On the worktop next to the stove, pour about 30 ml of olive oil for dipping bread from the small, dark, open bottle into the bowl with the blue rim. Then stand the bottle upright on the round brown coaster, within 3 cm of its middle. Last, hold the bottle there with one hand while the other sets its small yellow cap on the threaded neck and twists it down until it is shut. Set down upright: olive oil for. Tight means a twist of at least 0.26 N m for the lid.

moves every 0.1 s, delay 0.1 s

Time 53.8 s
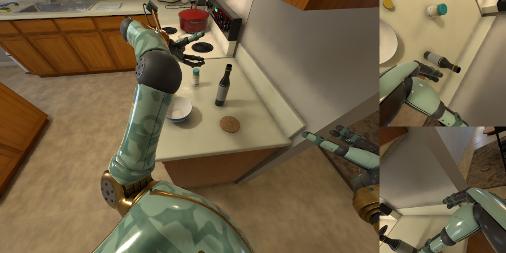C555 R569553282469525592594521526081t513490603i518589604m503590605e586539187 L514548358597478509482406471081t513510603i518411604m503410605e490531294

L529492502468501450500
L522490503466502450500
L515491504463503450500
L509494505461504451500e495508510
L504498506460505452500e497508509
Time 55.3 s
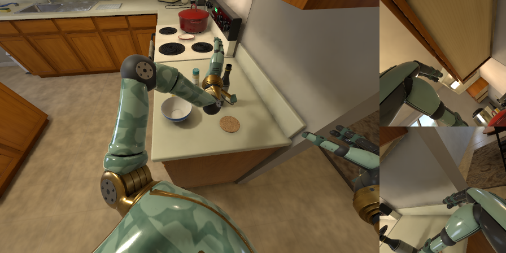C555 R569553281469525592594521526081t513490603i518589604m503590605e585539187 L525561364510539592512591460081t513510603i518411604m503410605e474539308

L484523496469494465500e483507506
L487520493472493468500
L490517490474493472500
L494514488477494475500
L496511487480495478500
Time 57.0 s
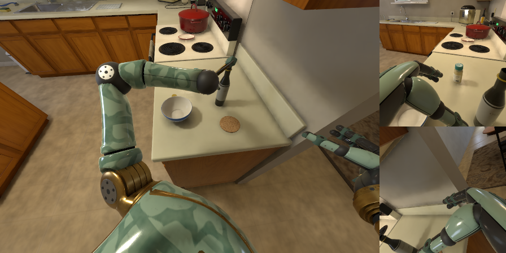C555 R569553282469525592594521526081t513490603i518589604m503590605e585539187 L520576353550571550570500429081t513510603i518411604m503410605e459544310

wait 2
L500502499501500499500
L501505501503500497500
L503511503505500495500
L504516504507500493500
L505520505509500491500
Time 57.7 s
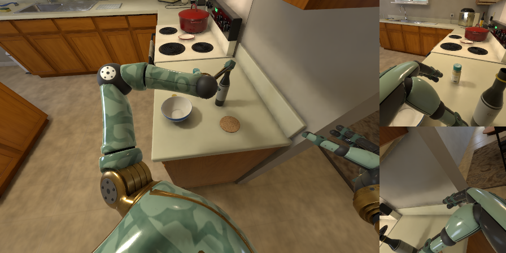C555 R569553282469525592594521526081t513490603i518589604m503590605e586539187 L521578354553566552570500429081t513510603i518411604m503410605e459545311

L506522506510500489500
L506522506511500489500
L506522505511500489500
L506523504511500489500
L505523504510500489500
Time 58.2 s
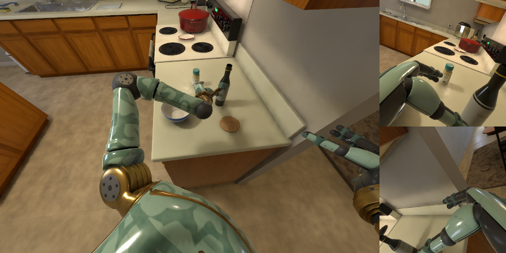C555 R569553282469525592594521526081t513490603i518589604m503590605e585539187 L525589358564544563570500429081t513510603i518411604m503410605e463553315

L504522503508500491500
L503521502506500493500
L502516502504500496500
L501511500
L500505499
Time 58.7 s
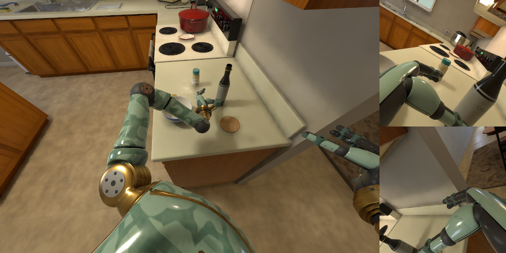C555 R569553281469525592594521526081t513490603i518589604m503590605e585539187 L527600361569525568570500429081t513510603i518411604m503410605e469563318

L499501499500500500500
hold
L499500499
L500500500
L502501502
L506501506t500499500i500501500
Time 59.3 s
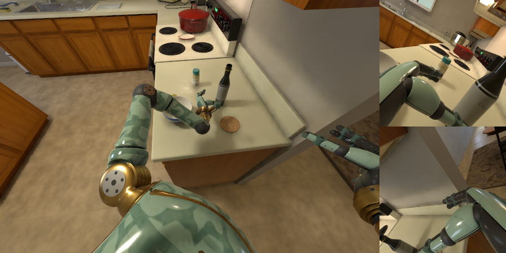C555 R569553281469525592594521526081t513490603i518589604m503590605e585539187 L528602361569525568570500429081t513510603i518411604m503410605e470564318

L512502512m500501500
L517504517t500498501i500502501m500503500
L521506520
L522506522t500495501i500505501m500504500
L520506520t500494501i500504501m500501500
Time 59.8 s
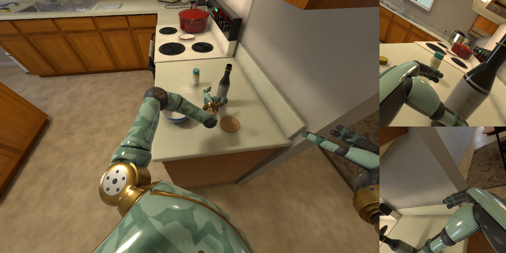C555 R569553281470525592594521526081t513490603i518589604m503590605e585539187 L537604370569525568571500429081t513508604i518413605m503413605e477566318

L517506516t500487503i500507502m500503501
L514505513t500495500i500504500m500505500
L512504511i500504499m500509500
L509503509t500502499i500506499m500505500
L507503507t500500499m500505500
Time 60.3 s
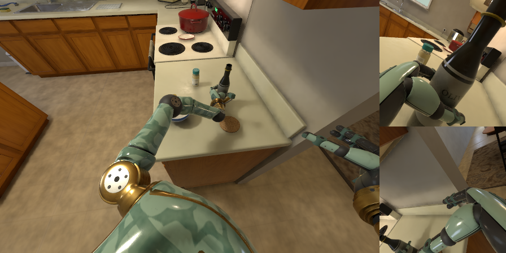C555 R569553281469525592594521526081t513490603i518589604m503590605e585539187 L545607379569525568571500429066t513499605i518422607m504420605e487571316

L505501504t500497500i500500499m500504500
L502501502i500501500
L500500500501500500500t500499500m500501500
Lt500492500i500506500m500503500
L498499499t500499500i500501500m500501500
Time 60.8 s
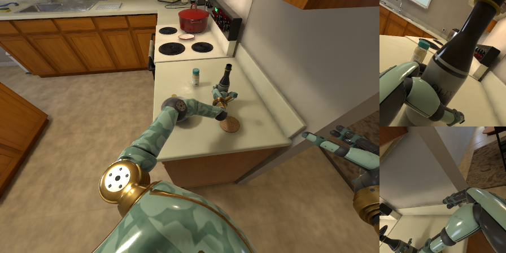C555 R569553281469525592594521526081t513490603i518589604m503590605e585539187 L548608381569524568570500429060t513497605i518425606m504425605e490574314

Lt500494500i500503500m500503500
Lt500499500i500502500m500503500
Lt500498500i500503500m500505500
Lt500498500i500504500m500505500
Li500504500m500505500
Lt500497500i500504500m500505500
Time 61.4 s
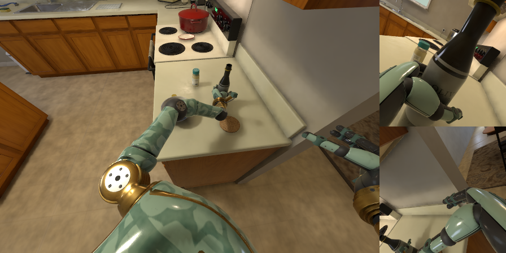C555 R569553281469525592594521526081t513490603i518589604m503590605e585539187 L548608381569524568570500429049t513492605i518431606m504431605e491574314

Li500505500m500505500
Lt500497500i500505500m500505500
Lt499497500i500505500m500505500
Lt499496500i500506500m500505500
Lt500496500i500506500m500505500
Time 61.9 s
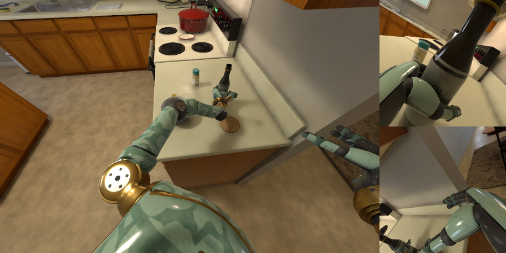C555 R569553281469525592594521526081t513490603i518589604m503590605e585539187 L548608381569524568570500429038t513488605i517438606m504438606e491574315

Lt500500499i500502500m500506500
Lm500506500
Lm500506500
Lm500506500
Lm500506500
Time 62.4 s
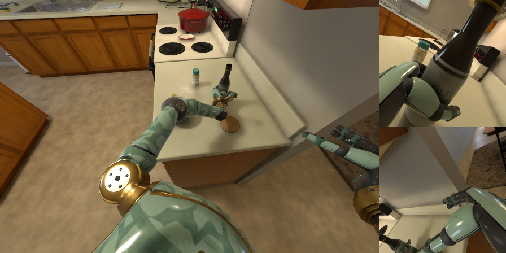C555 R569553281469525592594521526081t513490603i518589604m503590605e585539187 L548608381569524568570500429032t513488604i518440606m504447606e491574314

Lm500506500
Lm500506500
Lt500495500i500504499m500502499
Lt501481497i500513496m500505496
Lt503468491i499520493m500509494
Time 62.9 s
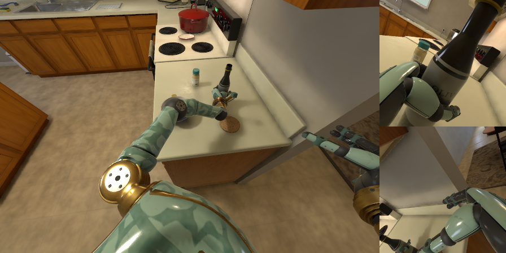C555 R569553281469525592594521526081t513490603i518589604m503590605e585539187 L548608381569524568570500429028t513487604i518442605m504452606e491574314

Lt503465488i499520492m500512493
Lt503469489i500516495m501512494
Lt502472490i500514496m501512494
Li500513496
hold
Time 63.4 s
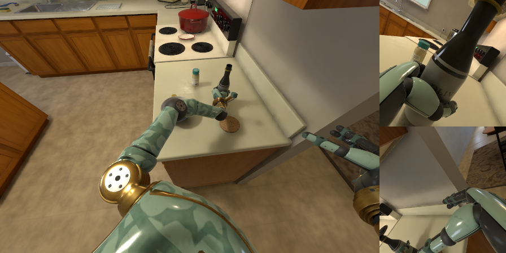C555 R569553281469525592594521526081t513490603i518589604m503590605e585539187 L548608381569524568571500429016t513480602i518449603m503454604e490574314

hold
hold
hold
L498498498
L498494498
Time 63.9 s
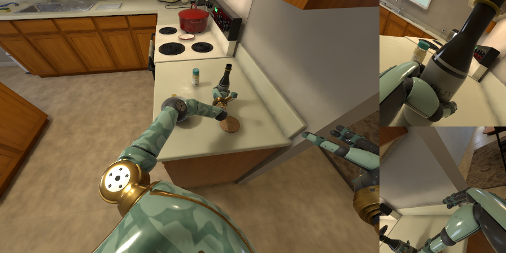C555 R569553281469525592594521526081t513490603i518589604m503590605e585539187 L548607381569524569570501429016t512481602i517450602m501454604e491574314

L496486497
L494478495
L492472492
L490470490
L491476491
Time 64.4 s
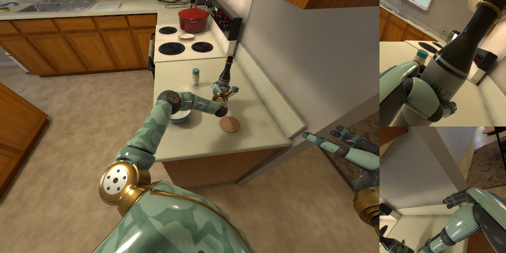C555 R569553281469525592594521526081t513490603i518589604m503590605e585539186 L545598379569524568570500429016t512481602i517450602m501455603e486567315

L494485494e493495501
L497493497
L499498499
hold
hold
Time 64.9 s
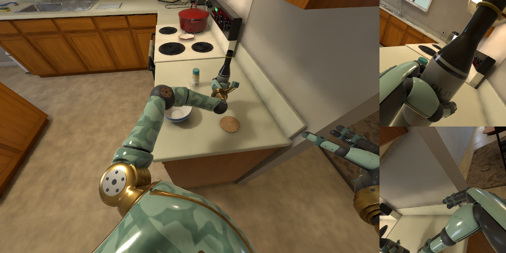C555 R569553281469525592594521526081t513490603i518589604m503590605e585539186 L544593377569524568570500429016t512481602i517450602m501455603e482563316

hold
Lt502471490
L498498497
hold
hold
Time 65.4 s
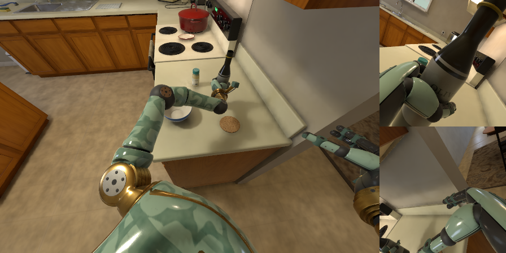C555 R569553281469525592594521526081t513490603i518589604m503590605e585539186 L544592377569524568570500429016t511480602i517450602m501454603e482563316

hold
L493498498
L486495497500501502500
L475492497500501503500
L464490496501501505500
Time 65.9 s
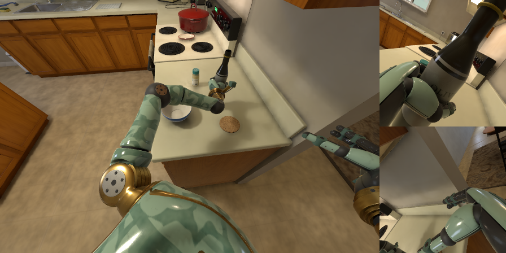C555 R569553281469525592594521526081t513490603i518589604m503590605e585539186 L538591376569525568570502428016t510480602i517450602m501454603e475561317

L455488496502502507500
L450487496502503509500
L448488496503503510500
L448490495503504511500t504470490i500512497m503512494
L449493495503504513500
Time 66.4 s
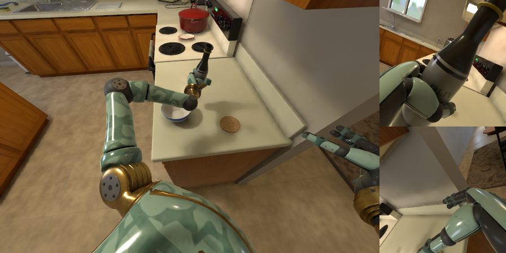C555 R569553281469525592594521526081t513490603i518589604m503590605e586539186 L515586375568532566565515425016t510480602i517450602m501454603e455557315

L449496495504504515500
L450499495504505516500i500513496m501511495
L452503494504505516500
L455510494505505516500e470558465
L457516495505506516500
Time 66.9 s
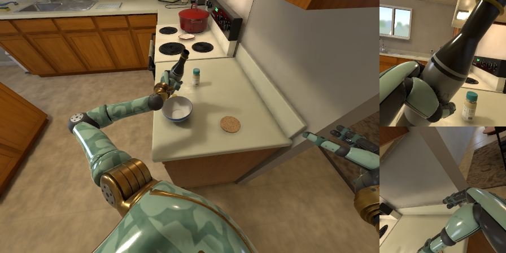C555 R570553281469525592594521526081t513490603i518589604m503590605e586540186 L488586372564546562551536422016t510480602i517449603m505454604e427575300

L458523495505505517500t506470490m499510495
L461527495505505516500
L465532496504505516500
L469533496504504515500
L475530497504503514500
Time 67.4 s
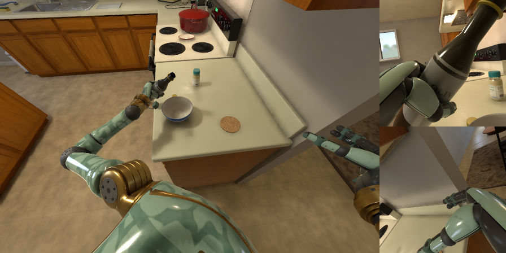C555 R570553282469525592594521526081t513490603i518589604m503590605e587540187 L467602371554558561529555422016t512481602i517449603m503455604e419591281

L481525498504502514500
L486516500504501514500
L490507501505501514500
L492501501505500514500
L493498500505500514500
